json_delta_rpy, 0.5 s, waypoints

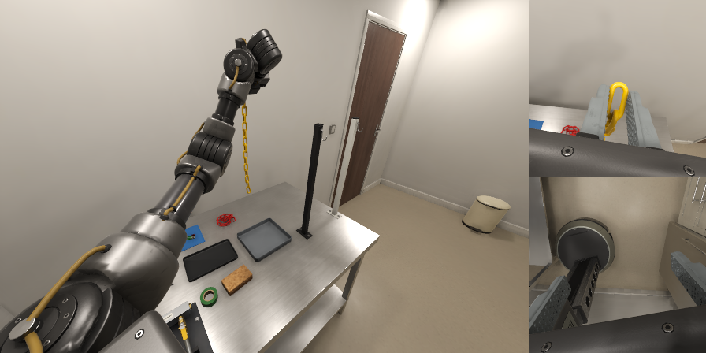R 321 -389 539, 0 0 -100, 0 -100 0, 110. L 646 557 688, 39 79 -47, 91 -41 7, 20. Base. Head 37 27. Camera 123 55 706, 71 54 -45, 61 -80 0

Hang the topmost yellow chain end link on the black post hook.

{"right": {"position": {"x": 0.0, "y": 0.1, "z": -0.1}}, "left": {"position": {"x": 79.3, "y": -171.8, "z": -39.2}, "rotation": {"roll": 3.7, "pitch": -0.1, "yaw": -2.5}, "grip": 0.00}, "base": {"forward": 0.1, "left": 0.0, "turn_left": 0.0}}
